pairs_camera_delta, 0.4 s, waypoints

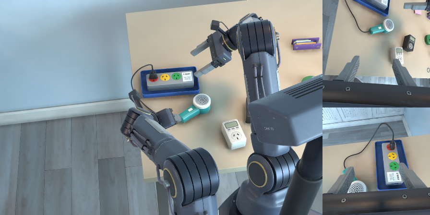R 119 -150 1649, -74 46 49, -8 -79 61, 88. L 15 47 1434, 34 2 94, 87 -40 -30, 65. Camera 1373, -4 -61 -79

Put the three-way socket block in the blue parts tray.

done
